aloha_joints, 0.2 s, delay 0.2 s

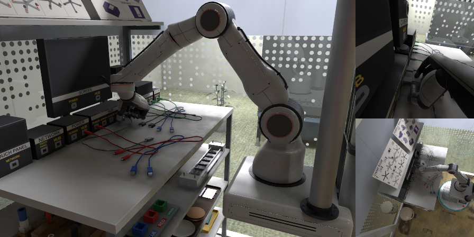R joints 1 31 96 -79 61 131, 742 -180 11, 45 -14 -88, -16 -98 7, 12, tips 24 43 155, 25 91 156, 9 62 100, -14 58 88, -30 55 82. Torso joints 442. Base. Camera 2 884 415, 39 -87 -30, -91 -41 -1
[0.020, 0.538, 1.672, -1.375, 1.058, 2.288, 0.09, 0.024, 0.043, 0.155, 0.025, 0.091, 0.156, 0.009, 0.062, 0.100, -0.014, 0.058, 0.088, -0.030, 0.055, 0.082, 0.442, 0.000, 0.000, 0.000]

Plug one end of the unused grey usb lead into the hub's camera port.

[0.026, 0.454, 1.754, -1.370, 1.038, 2.266, 0.11, 0.024, 0.040, 0.155, 0.024, 0.093, 0.157, 0.008, 0.062, 0.105, -0.014, 0.058, 0.093, -0.030, 0.055, 0.084, 0.442, -0.001, 0.000, -0.001]
